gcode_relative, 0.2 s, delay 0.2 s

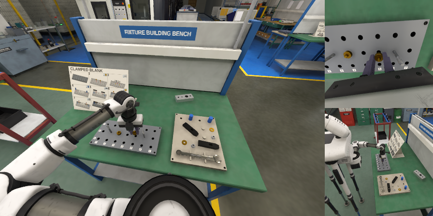R 558 207 45, 0 0 -100, 15 -99 0, 22. Base. Head 8 44. Camera 251 11 549, 71 10 -70, 14 -99 0

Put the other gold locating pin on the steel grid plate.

G91 G1 X0.0 Y-0.6 Z-4.4 A0.0 B0.0 C0.0 S0.0
